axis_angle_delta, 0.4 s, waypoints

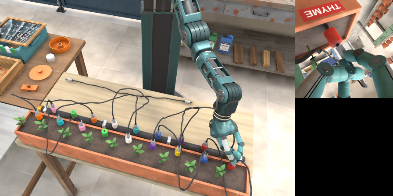R 719 226 162, 72 33 -61, 39 54 75, 14, tips 0 26 130, 9 5 152, -9 5 153. Base. Camera 1106 -78 982, -63 0 -78, 0 100 0

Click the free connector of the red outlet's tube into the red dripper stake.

position: -0.1 -0.1 -0.6; rotation: -0.44 0.90 -0.02 0.8; gripper: 2.6; thumb: 0.0 -4.6 2.1; index: 1.3 0.7 0.0; middle: -1.3 0.7 0.0
base: 0.0 0.0 0.0
